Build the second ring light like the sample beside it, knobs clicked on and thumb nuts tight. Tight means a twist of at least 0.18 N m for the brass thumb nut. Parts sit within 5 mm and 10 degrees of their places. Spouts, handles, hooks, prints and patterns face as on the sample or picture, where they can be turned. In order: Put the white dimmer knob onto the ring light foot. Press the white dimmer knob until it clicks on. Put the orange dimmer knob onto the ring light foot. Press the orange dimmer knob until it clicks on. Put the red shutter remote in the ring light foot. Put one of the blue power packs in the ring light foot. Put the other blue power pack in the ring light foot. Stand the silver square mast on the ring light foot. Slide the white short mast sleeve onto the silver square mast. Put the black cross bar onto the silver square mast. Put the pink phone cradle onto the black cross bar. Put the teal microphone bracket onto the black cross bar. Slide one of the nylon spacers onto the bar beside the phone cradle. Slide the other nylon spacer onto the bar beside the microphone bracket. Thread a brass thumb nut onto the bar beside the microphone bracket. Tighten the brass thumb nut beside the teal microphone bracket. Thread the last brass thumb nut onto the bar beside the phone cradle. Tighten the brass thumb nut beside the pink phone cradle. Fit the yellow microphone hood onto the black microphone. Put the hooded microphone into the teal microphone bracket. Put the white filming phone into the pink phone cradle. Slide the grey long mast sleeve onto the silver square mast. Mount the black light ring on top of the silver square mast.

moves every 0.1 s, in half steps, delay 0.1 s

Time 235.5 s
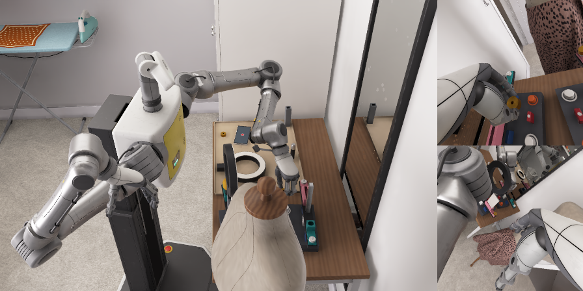C541 R429737460492597479588517545104t509490633i525612635m507613635r489613631e365749440 L552821546498600495447503585022t515470634i526432635m506433636r489453560e544764659

L538504416499460497500t500487497e527534399
L545508416499460497500t500487497e520534395
L550514414498460499500t500487497e514534388
L555520411498462499500t500487497e508532388
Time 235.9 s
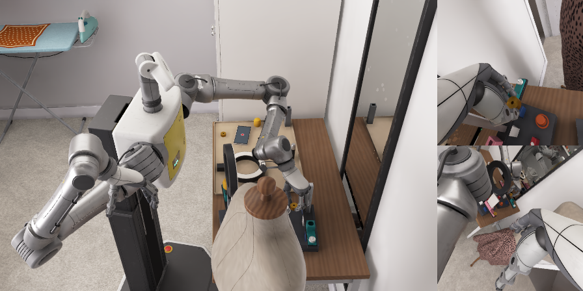C541 R429737460492597479588517545104t509490633i525612635m507613635r489613631e365749440 L561823528499600494425503566022t515470634i526432635m506433636r489453560e548770638

L554526413499464497500t500487497e501530384
L548530424499468497500t500487497
L539534437499476497500t500487496
L524530462499486497500t500487496
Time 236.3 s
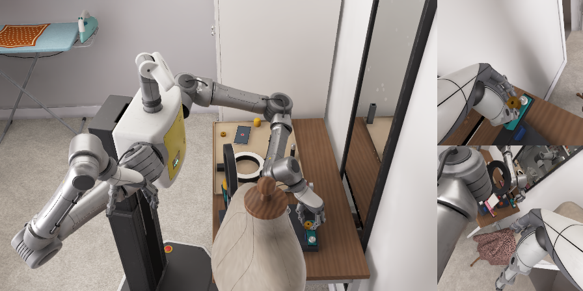C541 R429737460492597479588517545104t509490633i525612635m507613635r489613631e365749440 L571829512500600494412503548022t515470634i526432635m506433636r489453560e548776617

L513524481t500487497
L504514495t500488497
Lt500487497
Lt500487497
